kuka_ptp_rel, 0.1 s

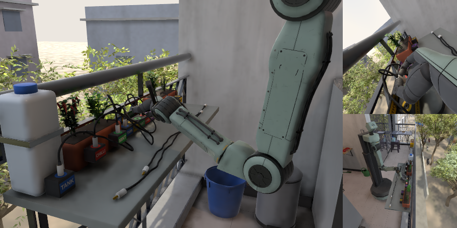R joints -5 0 113 -40 -47 116, 690 -33 80, 92 24 -33, 25 -97 0, 0, tips 23 42 129, 26 68 131, 8 54 76, -14 52 67. Torso joints 536. Base. Camera -155 613 371, 68 -68 -28, -70 -71 0

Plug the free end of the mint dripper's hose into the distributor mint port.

PTP_REL {A1 -0.29, A2 -0.07, A3 -0.38, A4 -1.23, A5 0.30, A6 1.34}
